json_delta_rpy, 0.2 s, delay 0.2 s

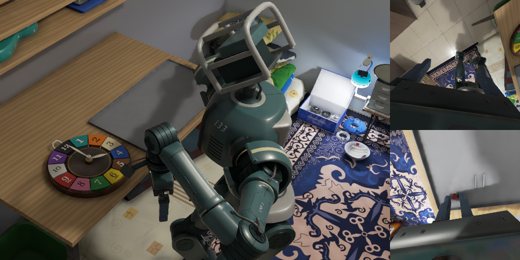R -84 -701 28, -1 0 -100, 77 -64 -1, 22. L 329 259 387, 0 0 -100, 0 -100 0, 110. Base. Camera 495 1154 1412, -20 -73 -65, -98 21 6

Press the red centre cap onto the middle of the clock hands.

{"right": {"position": {"x": -0.2, "y": 0.0, "z": -3.4}}}
